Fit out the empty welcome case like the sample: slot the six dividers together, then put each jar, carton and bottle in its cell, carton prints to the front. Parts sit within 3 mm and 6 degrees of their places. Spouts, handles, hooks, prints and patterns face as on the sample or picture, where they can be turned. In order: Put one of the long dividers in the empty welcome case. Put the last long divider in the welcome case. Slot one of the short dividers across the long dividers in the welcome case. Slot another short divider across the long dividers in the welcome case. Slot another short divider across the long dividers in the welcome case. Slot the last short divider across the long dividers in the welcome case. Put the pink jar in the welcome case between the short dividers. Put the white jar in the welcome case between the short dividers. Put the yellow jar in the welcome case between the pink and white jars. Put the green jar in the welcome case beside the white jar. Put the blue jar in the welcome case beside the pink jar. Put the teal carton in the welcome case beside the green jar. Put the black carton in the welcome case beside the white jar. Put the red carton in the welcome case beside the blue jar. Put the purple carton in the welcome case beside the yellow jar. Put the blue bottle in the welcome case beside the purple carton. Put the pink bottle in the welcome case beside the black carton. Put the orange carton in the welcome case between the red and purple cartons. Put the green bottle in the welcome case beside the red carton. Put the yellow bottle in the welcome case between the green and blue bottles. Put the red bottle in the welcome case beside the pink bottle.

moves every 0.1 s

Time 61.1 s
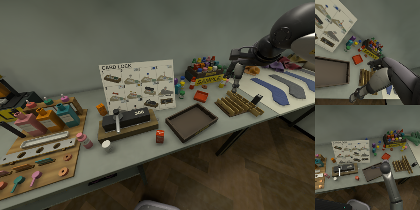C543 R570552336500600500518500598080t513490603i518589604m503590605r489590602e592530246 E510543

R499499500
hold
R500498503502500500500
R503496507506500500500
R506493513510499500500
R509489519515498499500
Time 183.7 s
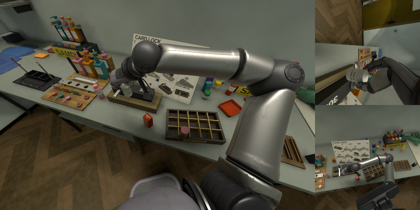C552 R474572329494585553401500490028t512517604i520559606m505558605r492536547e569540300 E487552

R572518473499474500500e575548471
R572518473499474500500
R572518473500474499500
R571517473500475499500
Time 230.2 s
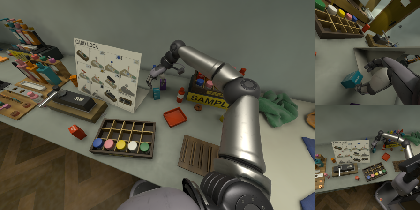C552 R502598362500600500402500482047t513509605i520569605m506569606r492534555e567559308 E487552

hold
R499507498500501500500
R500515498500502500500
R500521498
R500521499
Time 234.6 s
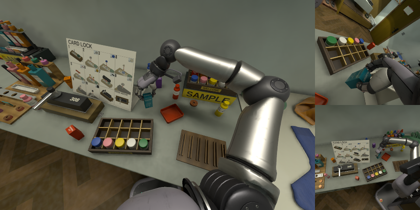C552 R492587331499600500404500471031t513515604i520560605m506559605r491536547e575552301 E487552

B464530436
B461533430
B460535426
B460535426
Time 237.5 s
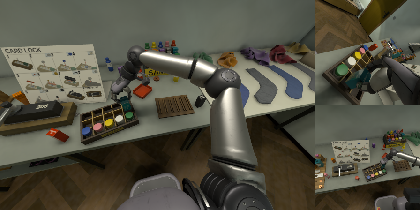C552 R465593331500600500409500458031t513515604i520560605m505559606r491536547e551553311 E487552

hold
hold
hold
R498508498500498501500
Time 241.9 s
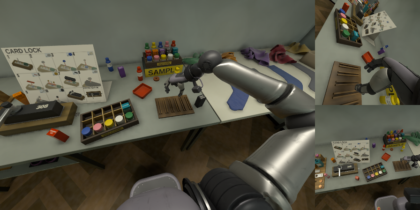C552 R525591341499600501414499551045t513510605i520568605m505568605r492534555e598558282 E487552

R554501508500526500500
R553502508500526500500
R554502509500526499500
R554503509499526499500
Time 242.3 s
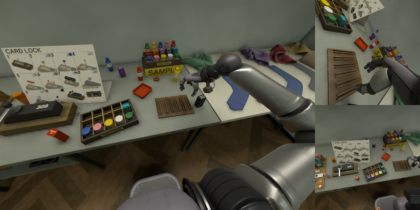C552 R542591344499600501432499573045t513510605i520568605m505568605r492534555e604565273 E487552

R554504509499526499500
R552507508500525500500
R548511507500523500500
R537514505500518500500
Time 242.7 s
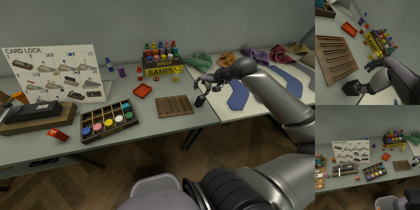C552 R558594346499600500453499589045t513510605i520568605m505568605r492534555e607571267 E487552

R524515504500512499500
R511512502
hold
R500503500
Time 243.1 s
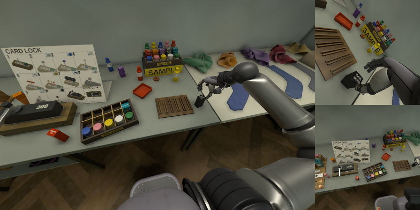C552 R563597347500600500460500592045t513510605i520568605m505568605r492534555e608574264 E487552

hold
hold
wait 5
R498507500t500502500i500499500m500499500
R498514500t500507500i499497500m500497500r500500499
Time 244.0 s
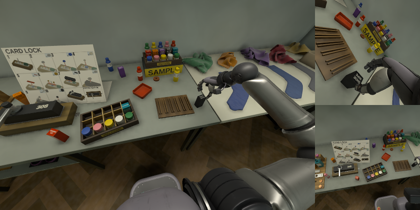C552 R562598347500600500460500592045t513511605i520567605m505568605r492534555e608574264 E487552

R499520499500501500500t500502500i500499500m500499500r500500501
R499521499t500506499i500497500m500497500r500500499
R499519499t500499500i500499500m500499500r500500501
R499515500i499500500
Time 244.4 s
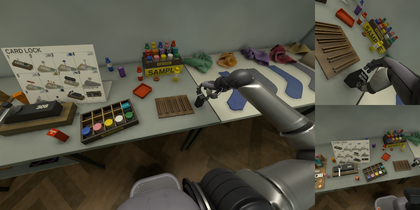C552 R562604347500600500461500592037t513516604i520565605m505566605r492534555e608576263 E487552

R499509500i500501500
R499505500
hold
hold
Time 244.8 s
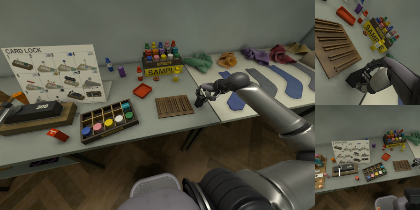C552 R562607347500600500461500592039t513514605i520566605m505565605r492534556e608577262 E487552

hold
hold
Rt500506500i500495500m501495500
hold
Rt500506500i500495500m500495500
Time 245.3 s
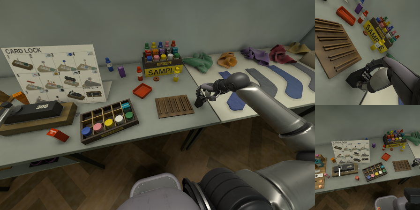C552 R562607347500600500461500592030t513518605i520561605m506561605r492534556e608577262 E487552

Rt500505500i500495500m500495500
Rt500505500i500495500m500495500
Rt500500499i500495500m500498500
Rt500505498i500499499r500500499
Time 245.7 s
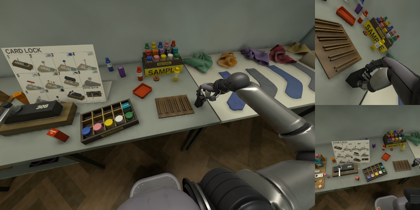C552 R562607347500600500461500592026t513519605i520558606m506558605r492534556e608577262 E487552

Rt501510498i499498499m500498499r500500498
R499495499500499500500t501511498m500497499r500500497
R498487499i499496499
R495481496500495500500m500495498r500500498
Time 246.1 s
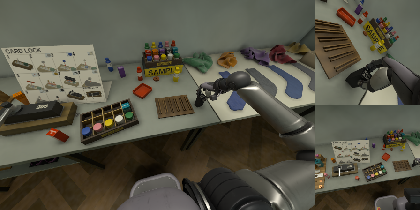C552 R562605347500600500460500592025t513521604i519559605m506559605r492534553e608576262 E487552

R491479492500489500500t500508498i500495499r500500498
R487481487500483500500r500500498
R484483483500479500500
R483485481500477500500m499496499r500500498
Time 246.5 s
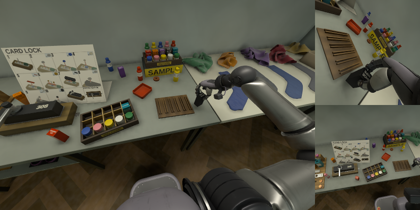C552 R559600344500600500448500585025t513521604i520558605m506558605r492534551e608576263 E487552

R482486480500476500500
R482487480500475500500
R482489480500475500500t501508498r500501498
R482489481500475500500
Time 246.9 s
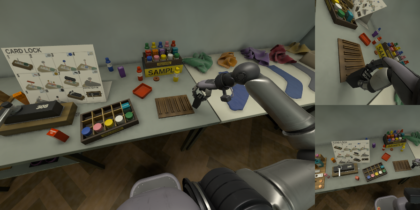C552 R553596337500600501425500566025t513521604i520558605m505559605r492534549e608575263 E487552

R482490481500475500500
R482490481500475500500
R482491480500475500500r500501499
R482491480500475500500
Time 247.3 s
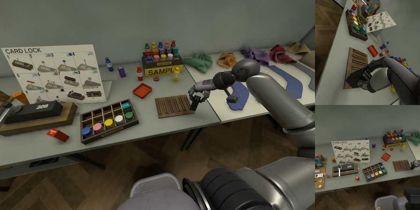C552 R548593331500600501410500544025t513521604i520558605m505558605r492535547e608574264 E487552

R482491480499476500500
R482491480499476500500
R482491480500476500500
R482491480500475500500
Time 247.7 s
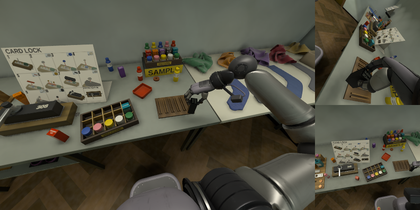C552 R542590325500600500402500519025t513521604i520558605m505558605r492536547e607571267 E487552

R481491480500475500500
R482492481499476500500
R484493483500478500500
R487494486500482500500
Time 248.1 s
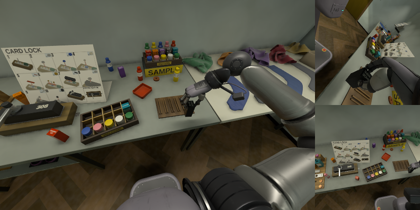C552 R537588319500600500400500493025t513521604i520558605m505558605r492536547e606567270 E487552

R491496490500487500500
R494497494
hold
hold
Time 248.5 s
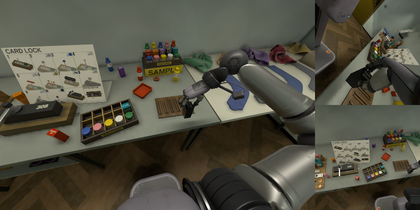C552 R535587317500600500401500485025t513521604i520558605m505558605r492536547e605565271 E487552

hold
B501500501
B505500508
B514499520
B525499535
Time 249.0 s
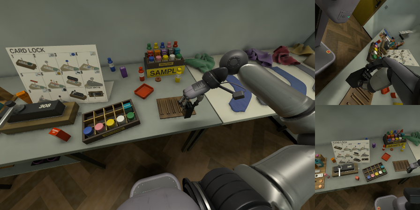C551 R535587318500600501401500485025t513521604i520558605m505558605r492536547e605565273 E487552

B534499549
B541499560
B547500567
B550500572
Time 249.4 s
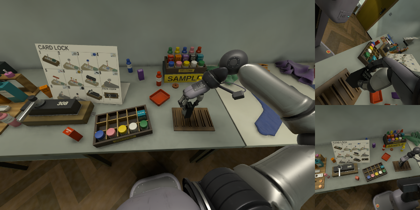C552 R535587317500600500401500485025t513521604i520558605m505558605r492536547e605565272 E487552

B551500574
B550500573
B547500568
B541500560
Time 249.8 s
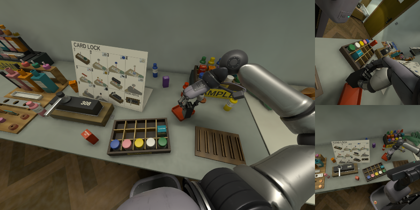C552 R535587317500600500401500485025t513521604i520558605m505558605r492536547e605565271 E487552

B533500549
B524500536
B515499522
hold
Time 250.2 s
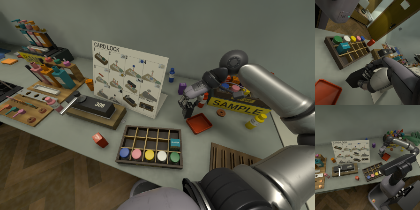C552 R536587317500600500401500485025t513521604i520558605m505558605r492536547e605565270 E487552

hold
hold
hold
hold
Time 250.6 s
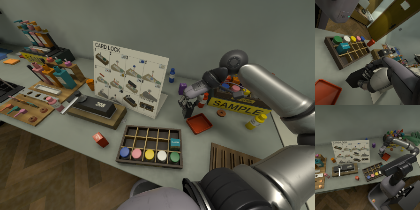C552 R535587317500600500401500485025t513521604i520558605m505558605r492536547e605565272 E487552

hold
hold
R492499500500496500500
R483499501500491500500
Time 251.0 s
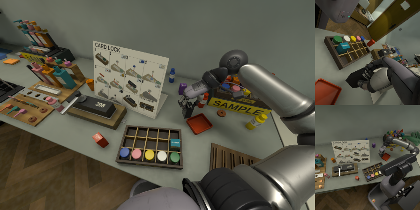C552 R535587317500600500401500484025t513521604i520558605m505558605r492536547e605565272 E487552

R472500502500484500500
R463500502500480500500
R459500501500476500500
R458500500500475500500
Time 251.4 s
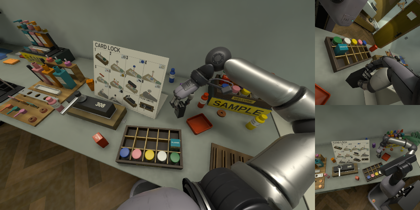C552 R526587318500600500406500465025t513521604i520558605m505558605r492536547e599557280 E487552

R459499498500474500500
R462499495500474500500
R465499491500474500500
R469500488500474501500
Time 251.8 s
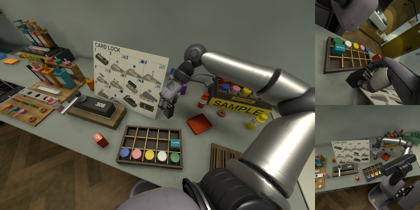C552 R514587317500600500420500441025t513521604i520558605m505558605r492536547e589550289 E487552

R473500484500474501500
R478500481500474500500
R483499476500473500500
R489499471500473500500
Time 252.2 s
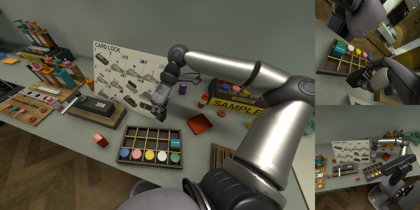C552 R506587312500600500440500420025t513521604i520558605m505558605r492536547e582546295 E487552

R496499465500473500500e492499506
R502500460500474500500
R506502456500474500500
R507504455500474500500
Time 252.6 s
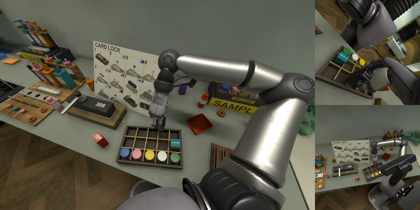C552 R506587300499600500465500406025t513521604i520558605m505558605r492536547e580546296 E487552

R507510457499476500500
R507515463499479500500
R505517474499485500500
R503516486
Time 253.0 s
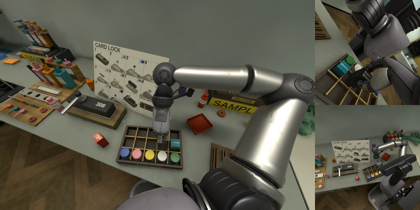C552 R508591288499600500488500401025t513521604i520558605m505558605r492536547e580546297 E487552

R500511493
hold
R499502499
hold
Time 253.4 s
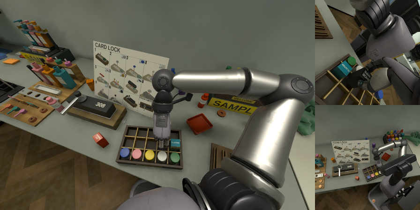C552 R509594287499600499491499400025t513521604i520558605m505558605r492536547e580547297 E487552

hold
R500509500499501500500
R500518501498501501500
R500525501
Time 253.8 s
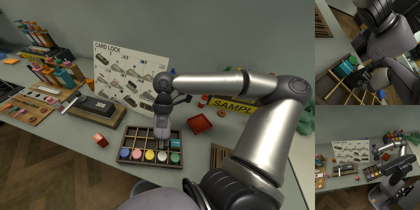C552 R509597287499600498490498400025t513521604i520558605m505558605r492536547e580548297 E487552

R500527501498500501500
R500523500
R499517499
R499510499
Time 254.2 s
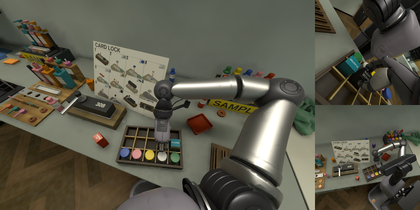C552 R509604287498600497491496401025t513521604i520558605m505558605r492536547e580551298 E487552

hold
R499503500
hold
hold
hold
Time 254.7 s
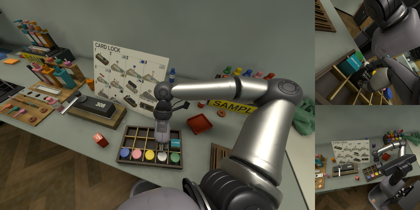C552 R509605287498600497491496401025t513521604i520558605m505558605r492536547e580552299 E487552

Rt500504499i499498499m500498499
Rt500499500i500499500m500499500
Rt500499500i500502500m500502500
Rt500498500i500503500m500503500
R499500499t500497500i500504500m500504500
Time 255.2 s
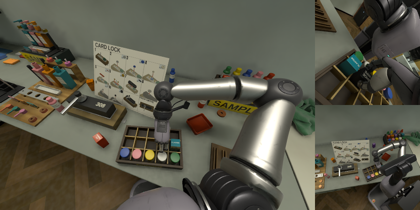C552 R509605287498600497491497401028t512519604i520560605m505560605r492536547e580552299 E487552

Rt500494500i500505500m500505500r500499502
Rr500499504
Rr500498505
Rr500499505
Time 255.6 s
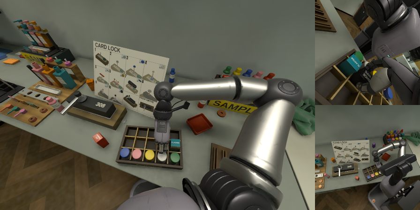C552 R509605287498600497491496401038t512514604i520565605m505565605r492534551e580552299 E487552

Rr500499504
R499495500r500500503
R498486500
R487478500501504500500
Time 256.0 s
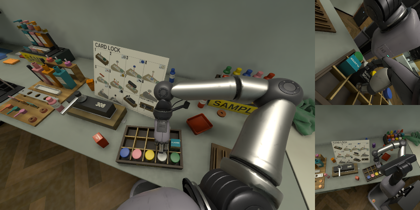C552 R509604287498600497491496401039t512513604i520565605m505565605r492534555e580551299 E487552

R469475501501509500500
R451477503501514499500e467483513
R437481504501518499500e456483517
R429485504501520499500
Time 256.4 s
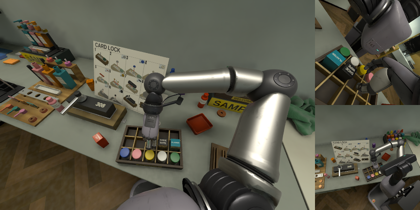C552 R497597288499600498479498402039t512513604i520565605m505565605r492534555e572546302 E487552

R425489504501522500500
R423491504501522500500
R423493504501523500500
R423495505501523500500
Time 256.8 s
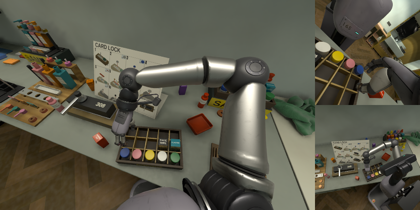C552 R474594290499600499457499410039t512513604i520565605m505565605r492534555e554541306 E487552

R423497505501523500500
R426501505501522500500
R432506504501520500500
R446511503501516500500
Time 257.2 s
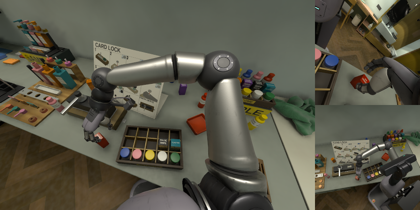C552 R451594291500600500437500422039t512513604i520565605m505565605r492534555e536538305 E487552

R466514502
R483513501
hold
hold
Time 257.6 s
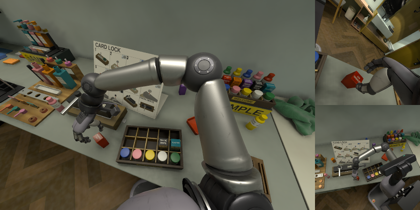C552 R443598292500600500431500428039t512513604i520565605m505565605r492534555e529538305 E487552

hold
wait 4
R501500499
hold
hold
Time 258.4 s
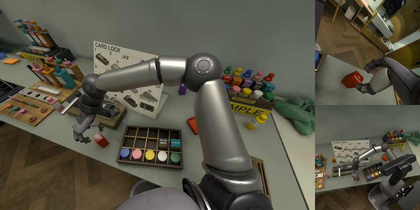C552 R443598292500600500430500428039t512513604i520565605m505565605r492534555e529539305 E487552

hold
hold
R500507499500501500500
R500514499
R501520499
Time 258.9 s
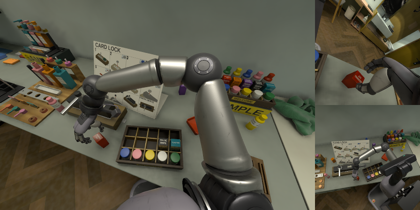C552 R443600292500600500430500429039t512513604i520565605m505565605r492534555e529539305 E487552

R501521499
R500519499
R500515499
R500510499
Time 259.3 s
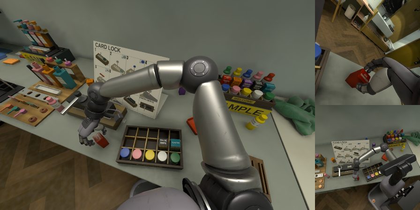C552 R443606292500600500430500429039t512513604i520565605m505565605r492534555e528541306 E487552

hold
hold
hold
hold
Rt500504500i500496500m500496500
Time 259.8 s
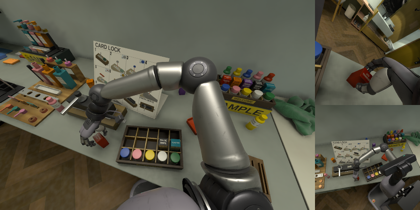C552 R443607292500600500430500429039t512513604i520565605m505565605r492534555e528542306 E487552

Rt500505500m500495500
Ri500496500m500495500
Rt500504500i500496500m500495500
Rt500503500i500496500m500495500
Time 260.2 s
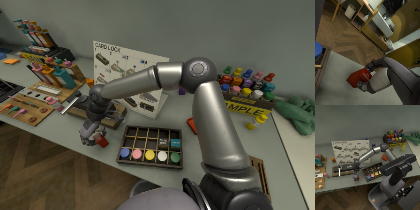C552 R443607292500600500430500429030t512518604i520561605m505560605r492534555e528542306 E487552

Rt500503500i500496500m500495500
Rt500499500i500496500m501500500
Rt500501500i500501500m500499500
Rt501506499i500499500m500497499
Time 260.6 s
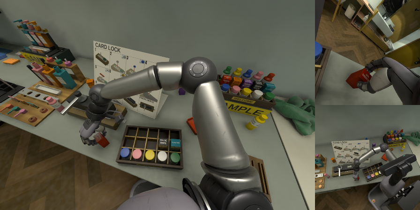C552 R443607292500600500430500429027t512517604i520557605m505558606r492534555e528542306 E487552

Rt501510498i500498499m500495498r500500497
R500498500i500496499
R501490500m500495498
R503481499500498500500r500500498
